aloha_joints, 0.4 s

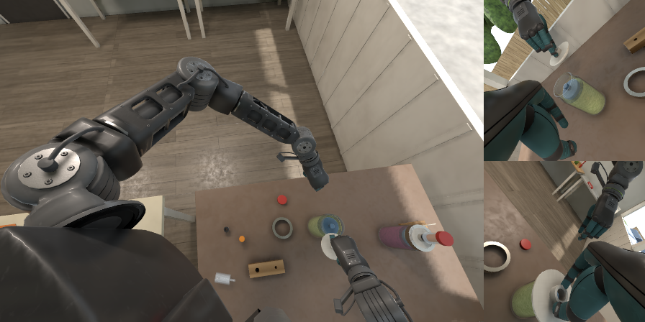R joints 69 67 -109 124 32 -28 14, 416 -188 236, 26 -11 -96, 42 91 1, 12, tips 14 27 124, 15 65 125, 6 45 63, -10 43 56. L joints 71 31 -104 84 110 -30 -75, 524 17 217, 27 -11 -96, 22 97 -5, 12, tips 15 -28 124, 15 -66 126, 6 -43 74, -10 -40 66. Torso joints 583. Base. Head 52 69. Camera 195 44 921, 22 28 -93, 78 -62 0
[1.245, 0.540, -1.812, 1.462, 1.915, -0.530, -1.303, 0.12, 0.015, -0.028, 0.124, 0.015, -0.066, 0.126, 0.006, -0.043, 0.074, -0.010, -0.040, 0.066, 1.202, 1.174, -1.896, 2.157, 0.556, -0.496, 0.248, 0.13, 0.014, 0.027, 0.124, 0.015, 0.065, 0.125, 0.006, 0.045, 0.063, -0.010, 0.043, 0.056, 0.583, 0.000, 0.000, 0.000, 0.901, 1.202]

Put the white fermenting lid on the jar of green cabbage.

[1.245, 0.539, -1.812, 1.462, 1.915, -0.530, -1.303, 0.13, 0.015, -0.028, 0.124, 0.016, -0.065, 0.126, 0.006, -0.043, 0.074, -0.010, -0.040, 0.066, 1.228, 0.970, -1.877, 1.929, 0.688, -0.466, 0.197, 0.00, 0.016, 0.041, 0.120, 0.017, 0.051, 0.121, 0.006, 0.045, 0.063, -0.010, 0.043, 0.056, 0.583, 0.000, 0.000, 0.000, 0.900, 1.201]
